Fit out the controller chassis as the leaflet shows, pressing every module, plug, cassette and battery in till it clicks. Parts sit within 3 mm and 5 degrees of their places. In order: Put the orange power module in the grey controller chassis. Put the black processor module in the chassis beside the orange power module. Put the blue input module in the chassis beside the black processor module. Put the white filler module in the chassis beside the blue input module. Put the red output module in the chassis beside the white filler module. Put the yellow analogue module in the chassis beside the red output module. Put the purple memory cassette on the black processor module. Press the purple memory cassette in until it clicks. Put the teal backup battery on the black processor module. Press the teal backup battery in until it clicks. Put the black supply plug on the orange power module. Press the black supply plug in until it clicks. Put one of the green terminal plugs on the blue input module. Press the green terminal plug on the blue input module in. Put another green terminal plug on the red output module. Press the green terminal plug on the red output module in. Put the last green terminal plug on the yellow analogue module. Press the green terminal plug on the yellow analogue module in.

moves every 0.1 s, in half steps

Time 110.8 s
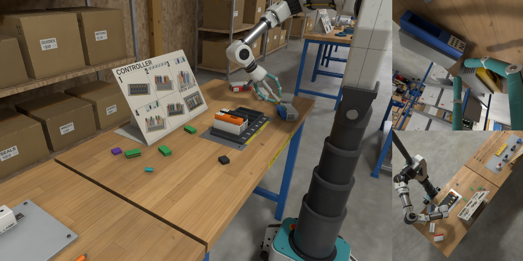C529 R598622553568573507494496600096t500376686i517510699m483510699e610516584

R524544499e522544507
R520536495e518540505
R514524493e512528503
R509512490
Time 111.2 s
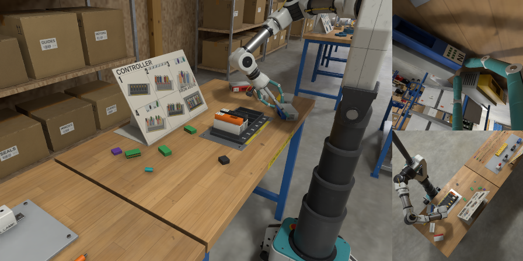C529 R601629553568573507493496600096t500376686i517510699m483510699e613522585

R504504492
R502500494
R502498496500502500500
R500498498
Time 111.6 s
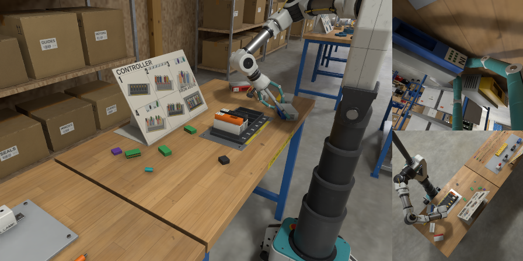C529 R602630552568573507494496600096t500376686i517510699m483510699e613523585

hold
Rt500515508
Rt500525512
Rt500526512
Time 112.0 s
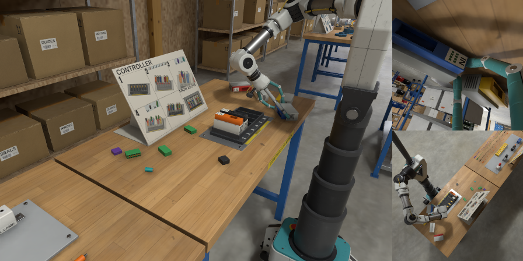C529 R602630552568573507494496600089t500387692i517511700m483511700e613523585

Rt500527510
Rt500527509i500495499m500495499
Rt500528509i500490499m500490499
Rt500528508i500483497m500483497
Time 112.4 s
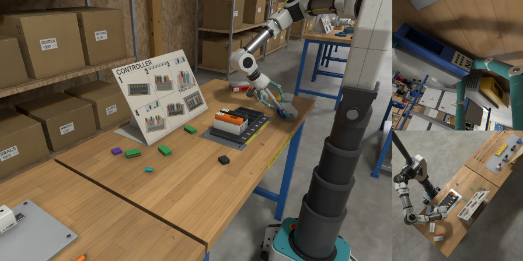C529 R602629552568573506494497600088t500397696i518517700m482517700e613523585

Ri499478496m502478496
Ri496477495m504476495
hold
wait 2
R498480494
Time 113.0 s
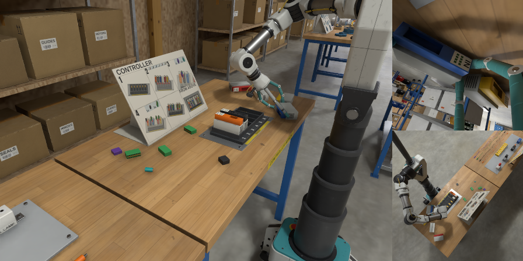C529 R602629552568573506494497600088t500395695i517515700m483515700e613523585

R492458492
R479432483
R461418474498498502500
R440414461485496511500
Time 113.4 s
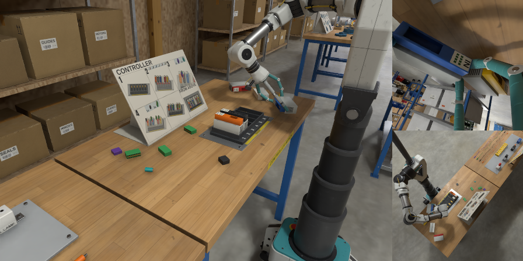C529 R597619549567574506494497600087t500395695i517514700m483514700e613519585

R426418452473492521500
R422430450460488530500
R426444452454484538500e537480516
R432458458454482542500e551488521
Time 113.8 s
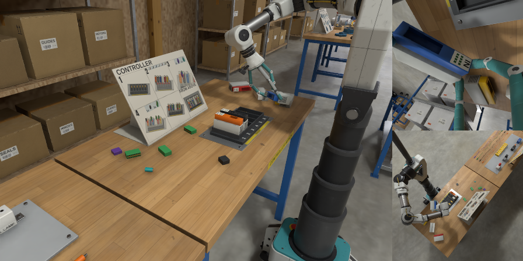C529 R583608540552585493485518597087t500395695i517515700m483514700e615513587

R434464459454482546500e555494521
R438470461457480548500e561508521
R438474461459480550500e561514519
R442480463461478552500
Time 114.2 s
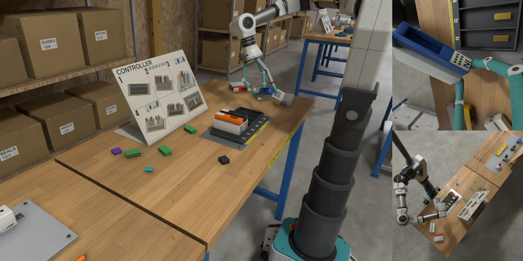C529 R570604533529593475466534587087t500395695i517515700m483514700e624513590

R444482463463478554500
R444486463467478556500
R444490463471480557500
R444492461473480559500
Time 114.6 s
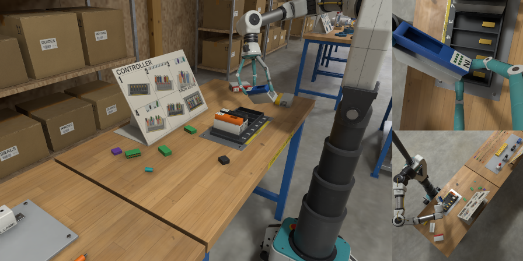C529 R559602526502591459443535575087t500395695i517515700m483514700e635518592

R444496461475480561500
R444500461479480563500
R444504461483482563500
R444510459487484563500e544550496
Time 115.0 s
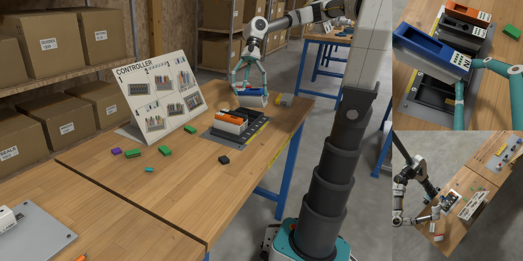C529 R547602519476581447425518563087t500395695i517514700m483514700e643526593

R444518459489488560500e534558492
R448530463491490550500e519558489
R454538468494494536500e505556488
R467538476497496522500e497542490
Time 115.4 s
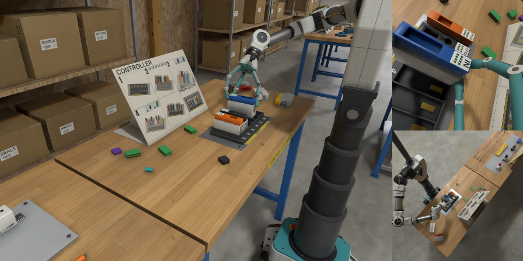C529 R537607513458570442418499558087t500395695i517514700m482514700e646535591

R483534485
R495520490
hold
hold
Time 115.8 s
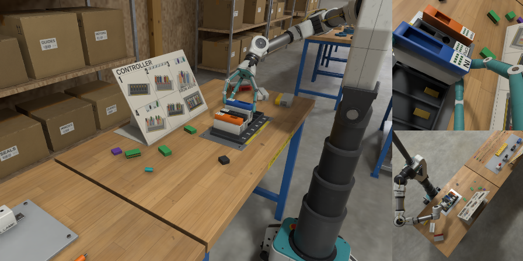C529 R535611511456568441418497557087t500395695i517514700m482514700e645539590

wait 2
R502500498
R500504498500502500500
R500508500
R500510498
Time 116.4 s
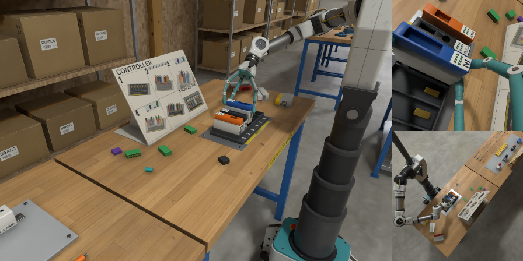C529 R535612512456568442419497558087t500395695i517514700m482514700e645539590

R500510498
R500510496
R500510496
R502510496
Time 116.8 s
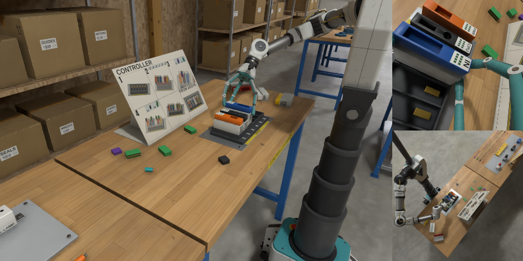C529 R535614512456568442419497558087t500395695i517514700m482514700e645541590

R502510496
R502510498
R500510498
R500512498
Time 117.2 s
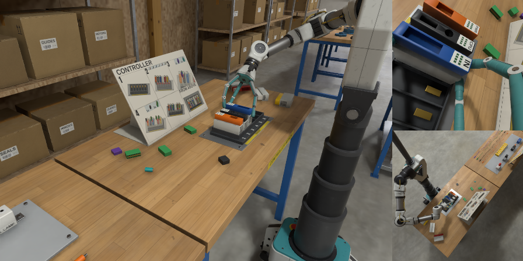C529 R535616512456568442419497558087t500394695i517514700m483514700e645542589

R500514496
R500514496
R500514496
R502514496
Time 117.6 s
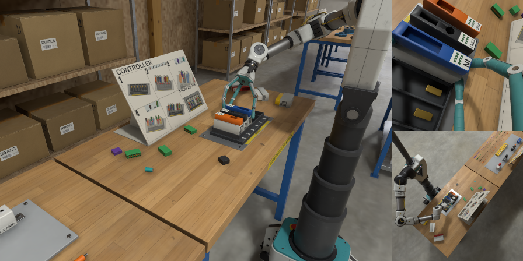C529 R535617512456568441419497558087t500394694i518513700m484513700e645543589

R502518496
R502520496
R502522494
R502524494
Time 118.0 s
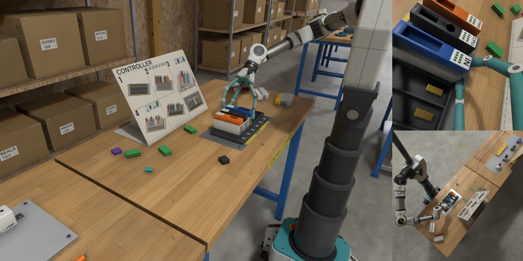C529 R535619512456568441419498558087t500393694i520513700m485513699e645544589

R502522494
R502526494
R502528494
R502496496502500500500
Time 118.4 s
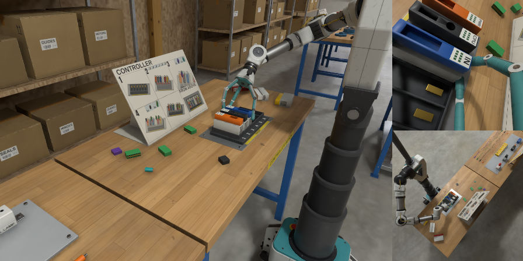C529 R535620512456567441419499559087t500392693i521512699m487512698e644545588

hold
hold
hold
hold
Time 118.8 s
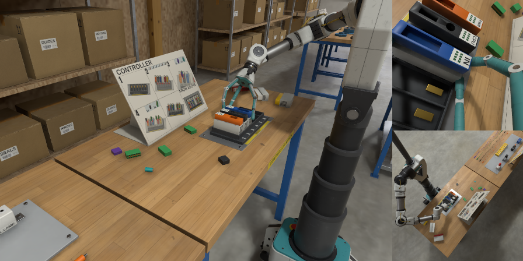C529 R535619512456568441419499559087t500393694i520512700m486513699e645544588

hold
R500496496502498502500
R496494498
R494492502
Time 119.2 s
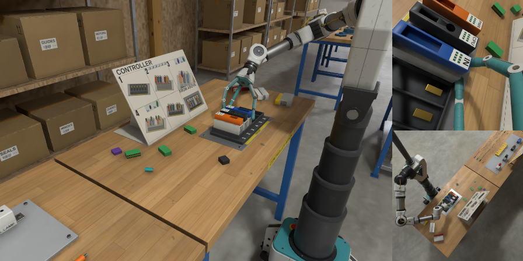C529 R535619512456568441419498558087t500392694i519512700m484512699e645544589

R490492503
hold
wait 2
Rt500491496i499499500m499499500
R494494504t500478487i498498500m498498500
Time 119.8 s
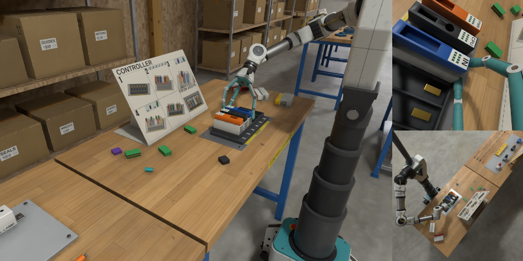C529 R534619512456568441418497558088t500390693i518511699m483510699e644544588

Rt500475485i498497500
Rt500478486m498499501
Rt500492496i500501500m500501500
R500498496t500504504i501502500m501501500
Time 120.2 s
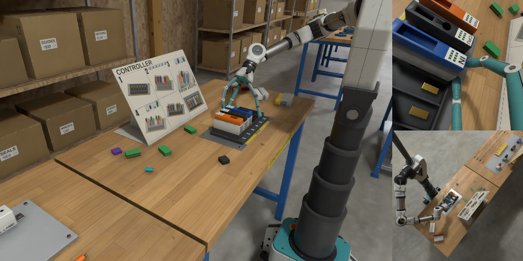C529 R534618513456568441419497558105t500362676i516508699m481509700e644544589

Rt500508506
Rt500508506
Rt500506504
hold
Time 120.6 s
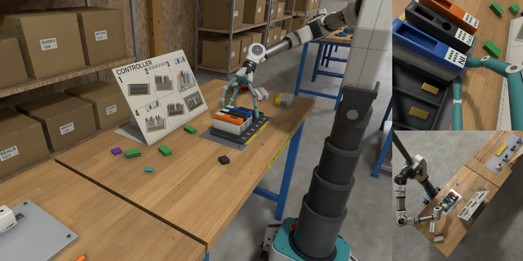C529 R533618513456568441419497558099t500372684i517510699m482510700e644544588

Rt500503502
hold
Rt500501501
R500496498
R502480506
R505462518
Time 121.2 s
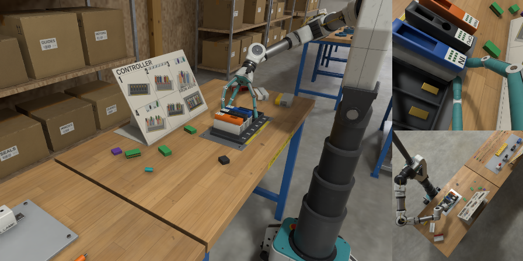C529 R533618513456568441419497558097t500375686i517510699m482510700e644544589

R516444539500504496500
R529438556497508490500
R535444562491518474500
R535458560486528457500
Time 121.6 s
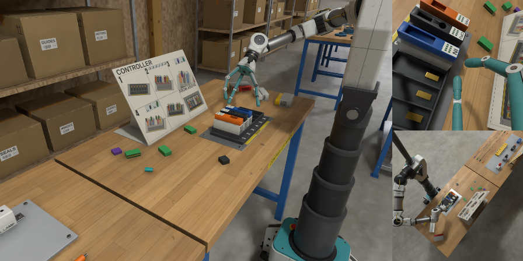C529 R537608522457569442421503562097t500375686i517510699m482510700e651538591

R527470551485536447500e503454510
R524480543485540441500e493456510
R520484537485542441500e484460507
R520488535487544441500
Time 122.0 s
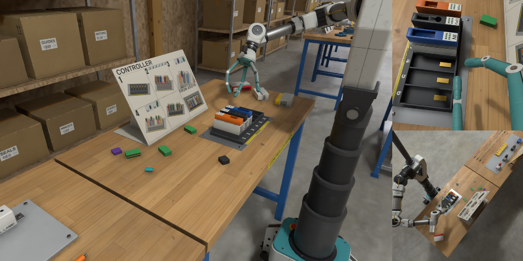C529 R543605531468576444443532576097t500375686i517510699m482510700e650530593

R518488533491546443500
R516490533493548444500
R516492531495548444500
R515492529497548444500
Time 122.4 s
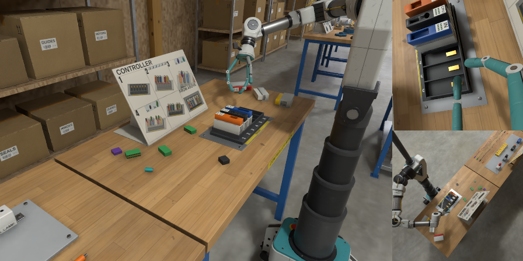C529 R546604537479582447481550584097t500375686i517510699m482510700e647525593

R515494529499550444500
R513494527501550446500
R515496527503552446500e468474498
R515494527505552448500e468472498
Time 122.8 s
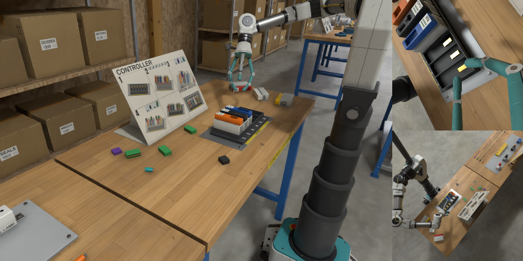C529 R550604543491586450523550583097t500375686i517510699m482510700e641521593

R515494525507552448500e468468498
R515496525509552448500
R513496525511554450500
R513496525513554451500
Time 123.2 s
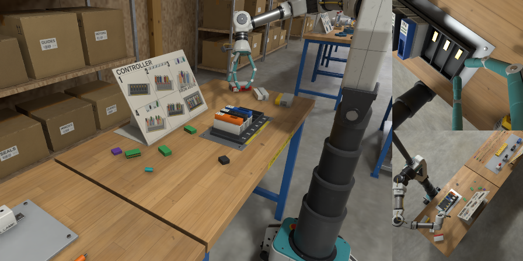C529 R553603548503589455561534571097t500375686i517510699m482510700e636516593

R513498525514554453500
R515498525516554453500
R515500525520554453500
R513498523522554453500
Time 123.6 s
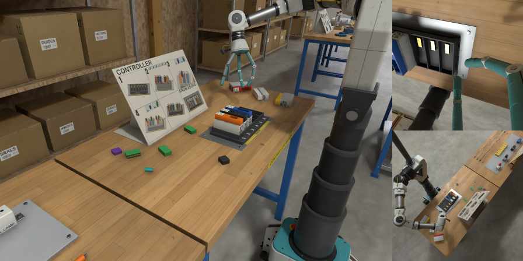C529 R556603553515590460587507548097t500375686i517510699m482510700e630512591

R513500523524554455500
R513500523526554457500
R515500523528554459500
R515502523530554459500e461478486
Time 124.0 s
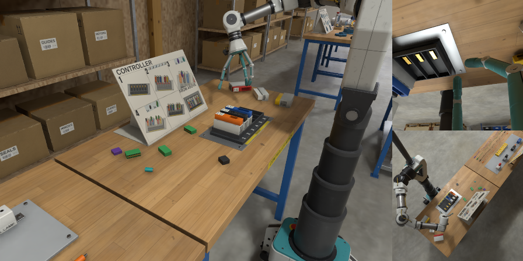C529 R559604558527590466596478517097t500375686i517510699m482510700e624509590

R513500523532554462500e463478486
R513502523534554462500
R513502523536554464500
R515502523538552464500e471506488
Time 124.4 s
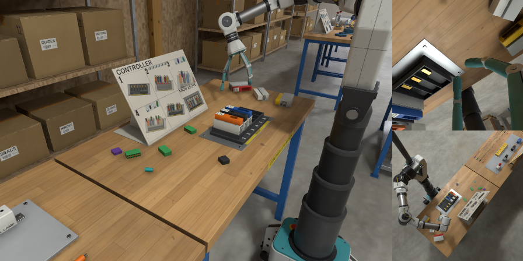C529 R562605563538589473588456480097t500375686i517510699m482510700e617506587

R515502523540552466500e471510488
R515504523540552466500e467510486
R515504523544552468500e465500484
R517506523544550468500
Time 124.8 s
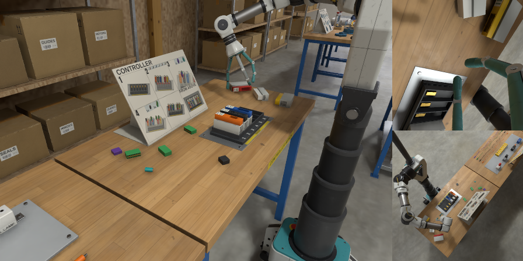C529 R565605568548585480565450444097t500375686i517510699m482510700e612506585

R517506521548550470500
R517506523547548472500e473512487
R517508525549548475500
R519510525551546475500e477522489
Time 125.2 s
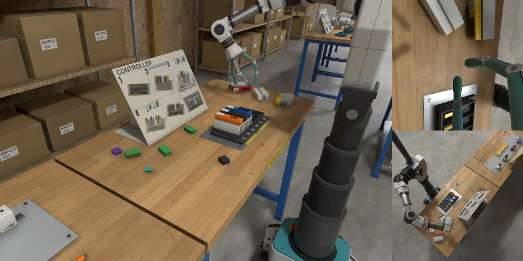C529 R568606573557581488537461415097t500375686i517510699m482510700e607507582

R521512525551544477500e475516487
R523514523551542479500
R525516525545536482500
R527518523537528486500
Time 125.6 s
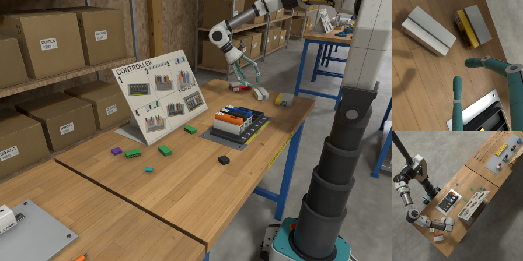C529 R573609578566575495509486401097t500375686i517510699m482510700e603509580

R525522517522516493500
R521522511512508497500
R516516505
R508506500e506518504
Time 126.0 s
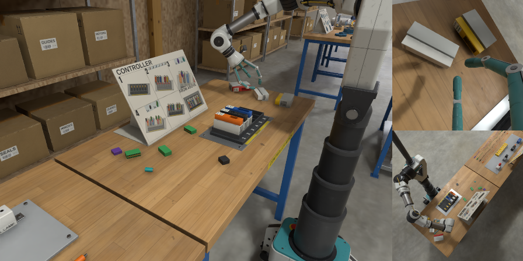C529 R577613581568573497501496400097t500375686i517510699m482510700e603511580

Re506510502
hold
hold
R508512496
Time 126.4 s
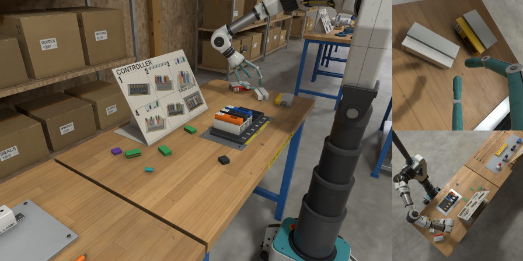C529 R577613582568573498501496400097t500375686i517510699m482510700e603512581

R514526495
R524542495e514532507
R528548495500498500500e518544509
R530552496e520546509
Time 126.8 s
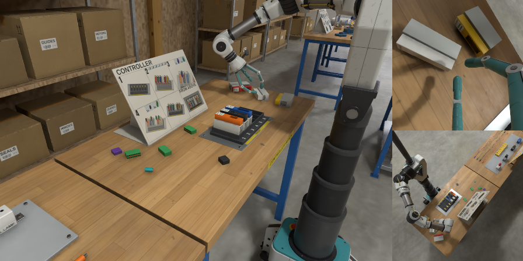C529 R580619581568573498501496400097t500375686i517510699m482510700e605516582

R528552495
R524546497
R520534501
R514522503
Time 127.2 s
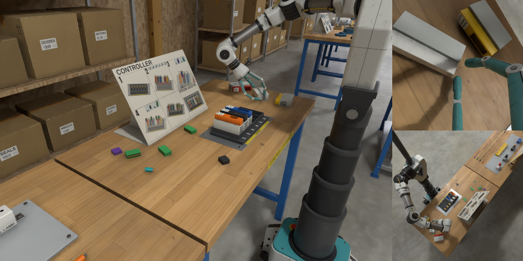C529 R584628581568573498502496400097t500375686i517510699m482510700e607522582

R508512504
hold
hold
hold
Rt500506503
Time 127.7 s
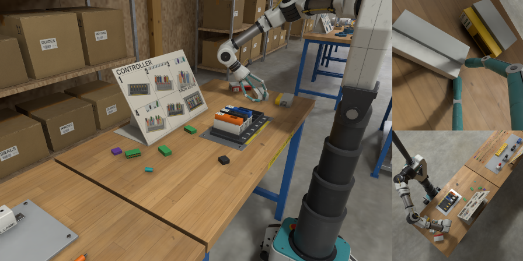C529 R585630582568573498502496400097t500375686i517510699m482510700e608523582

Rt500522511
Rt500519509
Rt500524510
Rt500527510i500497500
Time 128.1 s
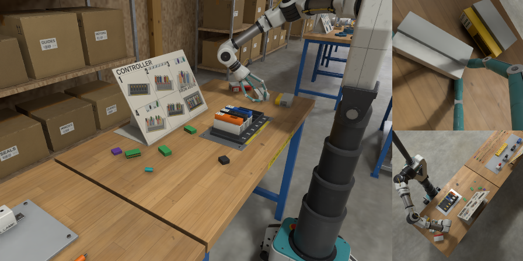C529 R585629582568573498502496400090t500390694i517513700m482513700e608522582

Rt500527510i500493500m501494499
Rt500528509i500486499m502487498
Rt500528508i500479497m503480496
Ri497477495m505476495
Ri494476493m508475493
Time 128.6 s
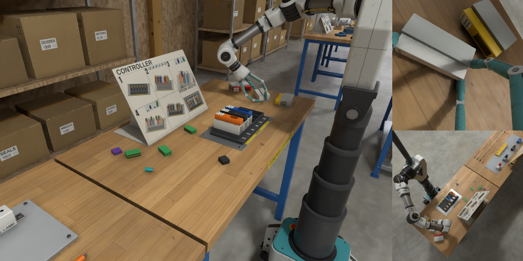C529 R585629582568573499502496400089t500396696i518516701m482516700e608522582

hold
hold
R500478496
R499456490
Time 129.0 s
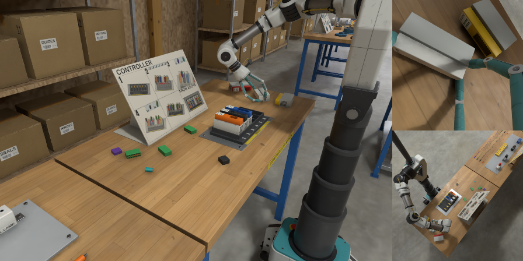C529 R585629582568573498502496400088t500394695i518514699m483514700e608522582

R493428476
R486412455496500502500
R479406433486496509500
R474408417473494519500
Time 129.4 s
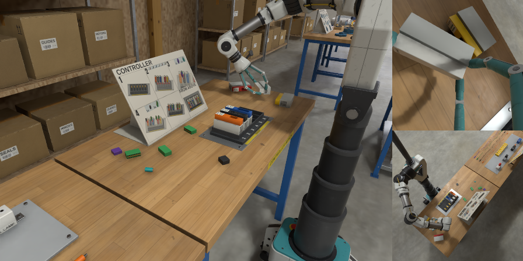C529 R583616576567575497503493400088t500394695i518514699m483514700e610514584

R475420411463490528500
R477434411456486536500
R478450415452484542500
R478460419452484546500
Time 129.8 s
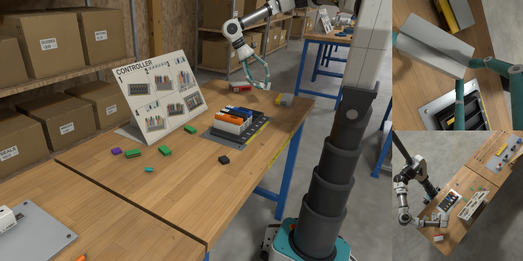C529 R577605560552584482514472405088t500394695i518514699m483514700e621509589

R480468423453482548500e581506524
R482474425457482550500
R482480425461482554500
R484484425463482556500
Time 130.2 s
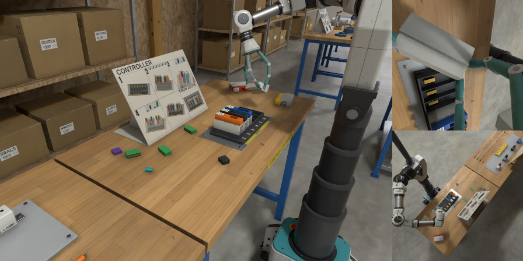C529 R572601546529589464535455418088t500394695i518514699m483514700e635511592

R484488427465480558500
R484494427469480560500
R484500427473482561500
R484504427475484563500
